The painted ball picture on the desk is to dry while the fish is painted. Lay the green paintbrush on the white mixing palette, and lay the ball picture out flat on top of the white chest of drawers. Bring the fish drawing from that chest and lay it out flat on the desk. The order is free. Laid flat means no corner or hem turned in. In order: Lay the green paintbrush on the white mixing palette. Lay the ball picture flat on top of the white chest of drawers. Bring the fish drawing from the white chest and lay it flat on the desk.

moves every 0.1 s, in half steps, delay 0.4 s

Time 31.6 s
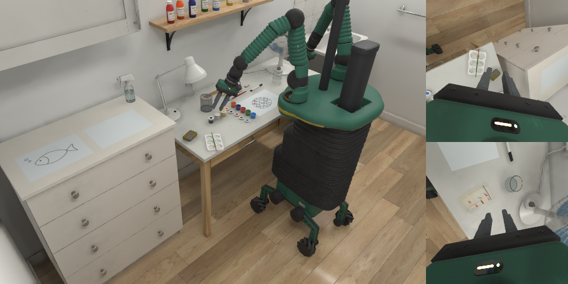C537 R653762804479593531446463575029e677635738 L507738628458590494410457487030e598628645

hold
hold
hold
hold
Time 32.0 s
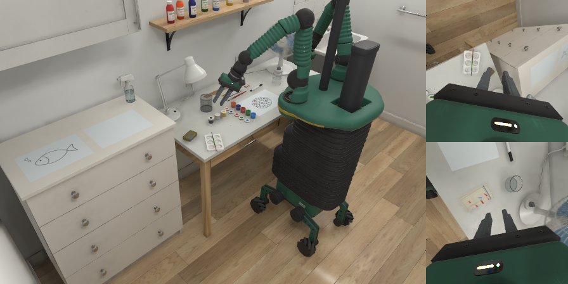C537 R653762804479593531446463575029e677635738 L507727625451587494414450489030e606627642

hold
L501498498
hold
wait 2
B495501503
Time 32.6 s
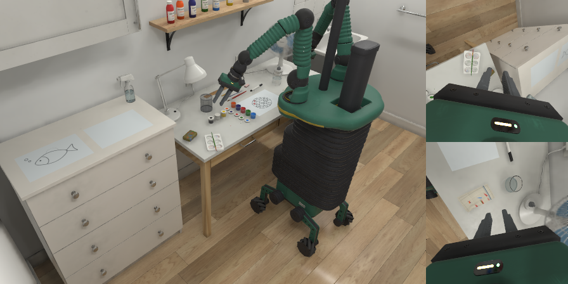C537 R653762804479593531446463575029e677635738 L507728625451587494414451489030e606627642

B485502508
B475503513
B466504518
B458505523
B450505527
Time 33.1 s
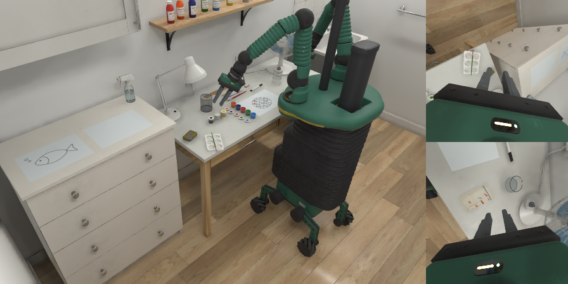C537 R652762804478593530446463575029e677635737 L507728624451587493414451488030e606627642

B444506531
B439506533
B436506534
B435506535
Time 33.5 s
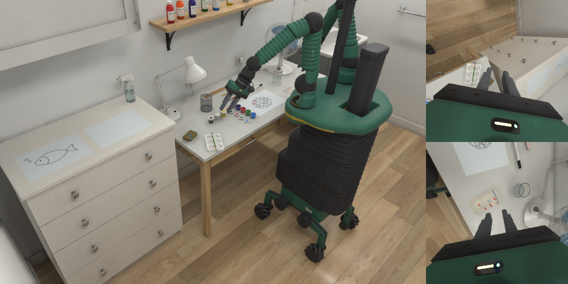C537 R653762790477593529442463572029e681635725 L518728603451587491415451484030e615627626

B435507535
B437507535
B440506533
B445505529
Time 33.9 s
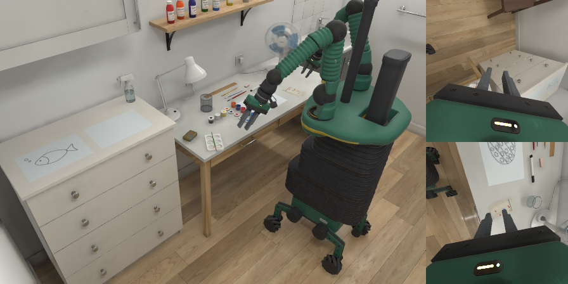C537 R654762770475593527436463567029e689635705 L536728571452587487416451476030e634627600

L503496502 B452505526
B461505522
B469504517
B479502511
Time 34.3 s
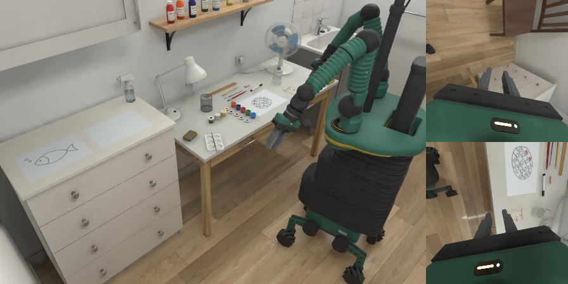C537 R659761741471593524428463558029e700635684 L566728530454587481420451466030e656627574

B489501506
hold
hold
hold
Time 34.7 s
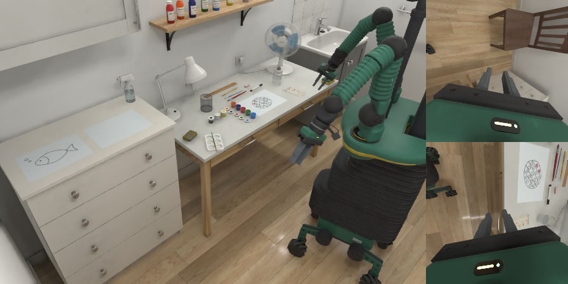C537 R664761726470593522425462554029e708635672 L584728510455587479422450461030e673627558

hold
hold
R492502505502498504500
R479508510505496508500
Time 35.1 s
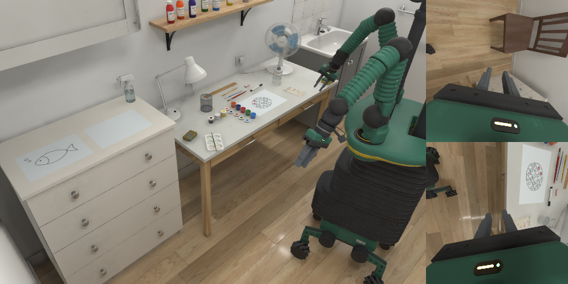C537 R664761723469593522424463553029e710635670 L588728505456587478423450460030e675627556

R471512515505496510500
R470514517504496512500
R474514514504494512500
R474514514505494510500e589546598
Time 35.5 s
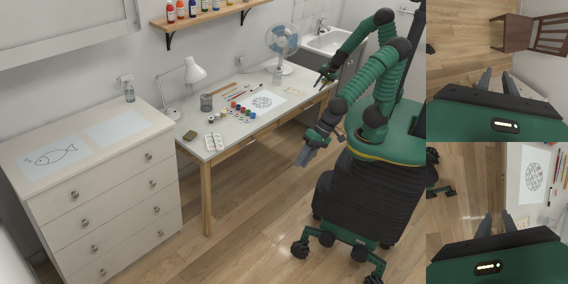C537 R664762724469593522424462552029e710635671 L588728505456587477423450460030e675627556

R456516524508492517500
R433518538512490526500
R416520549516490534500
R415526547516490534500
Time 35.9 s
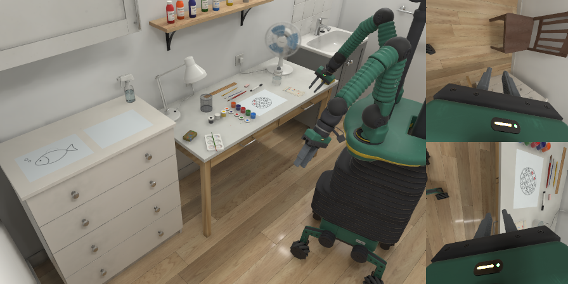C537 R657766727461589523425455548029e717640683 L588728505456587478423451460030e675627556

R417530544516488534500
R419530541516488534500
R420530539517488532500
R420532539516488531500
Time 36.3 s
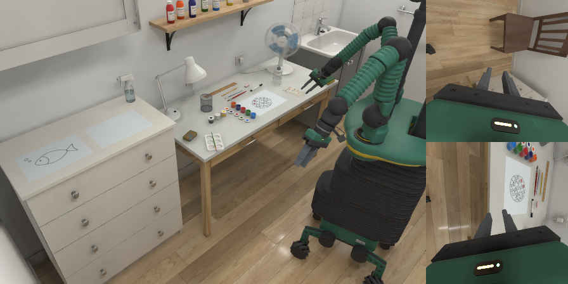C537 R645771733447580527430441539029e736661708 L588728506456587478423451460030e675627556

R423530534514488530500
R430528531515490529500
R447524523512492522500
R465516513509494515500
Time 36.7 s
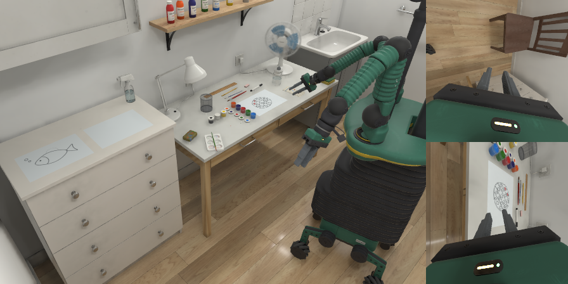C537 R629777742430566529441425528029e741692720 L588728506456587477423451460030e675627556

R482506505505496510500
hold
R499498497
hold
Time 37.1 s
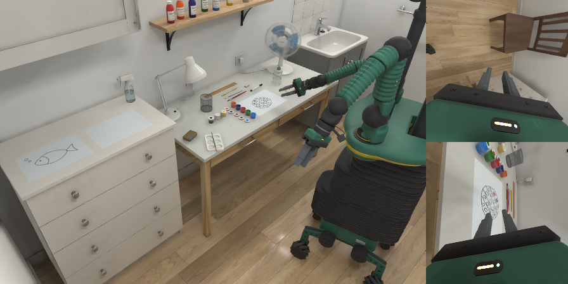C537 R612785750416546528456411515029e740719720 L588728506456587477423451460030e675627556

hold
hold
Re492484505
Re487472509
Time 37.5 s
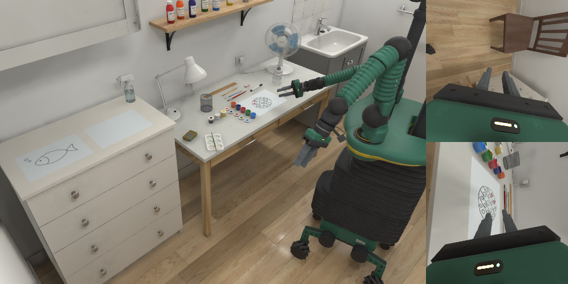C537 R610786751413542527460409513029e739726719 L588728506456587477423450460030e675627556

Re486474507
Re486472507
R500498500
R494508506e482488503
